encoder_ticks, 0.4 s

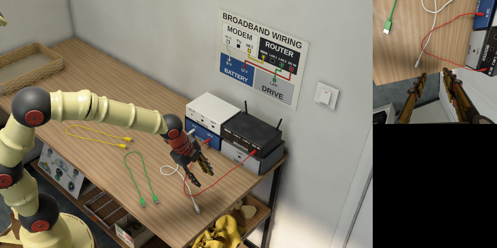R joints 8 -15 38 97 -1 37 63, 583 -80 147, 40 -7 -91, 87 35 36, 46. Torso joints 30. Camera 24 -1048 1277, 36 69 -62, 89 -45 0
2140,1873,2477,3151,2039,2466,2764,46,30

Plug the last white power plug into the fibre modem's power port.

2152,2016,2454,3067,2041,2653,3013,46,30
